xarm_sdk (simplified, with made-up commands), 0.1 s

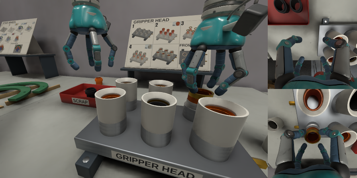R 425 48 143, 1 0 -100, 45 89 1, 50, tips 0 -31 123, 32 0 123, 0 33 123, -32 0 123. L 337 306 180, 0 0 -100, 89 -46 0, 75, tips 0 44 123, 44 0 123, 0 -44 123, -44 0 123. Base. Head 34 21. Camera 154 52 218, 78 52 -35, 56 -83 0
right.set_servo_cartesian([424.8, 47.9, 142.9, 179.6, 0.2, 153.3])
right.set_gripper_position(340)
right.move_thumb(0.0, -31.1, 123.0)
right.move_index(31.7, 0.0, 122.7)
right.move_middle(0.0, 32.8, 123.1)
right.move_ring(-31.9, 0.0, 123.1)
left.set_servo_cartesian([337.3, 305.9, 180.2, 179.8, -0.1, 62.8])
left.set_gripper_position(507)
left.move_thumb(0.0, 44.3, 122.8)
left.move_index(44.1, 0.0, 122.9)
left.move_middle(0.0, -44.3, 123.1)
left.move_ring(-44.4, 0.0, 123.1)
base.move(0.0, 0.0, 0.0)
head.move(34.0, 20.6)

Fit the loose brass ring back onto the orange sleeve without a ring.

right.set_servo_cartesian([428.0, 37.1, 155.6, 179.6, 0.2, 153.3])
right.set_gripper_position(505)
right.move_thumb(0.0, -44.4, 123.0)
right.move_index(44.0, 0.0, 122.7)
right.move_middle(0.0, 45.0, 123.1)
right.move_ring(-44.3, 0.0, 123.1)
left.set_servo_cartesian([337.3, 306.0, 180.1, 179.8, -0.1, 62.8])
left.set_gripper_position(509)
left.move_thumb(0.0, 44.5, 122.8)
left.move_index(44.2, 0.0, 122.7)
left.move_middle(0.0, -45.0, 123.0)
left.move_ring(-45.1, 0.0, 123.1)
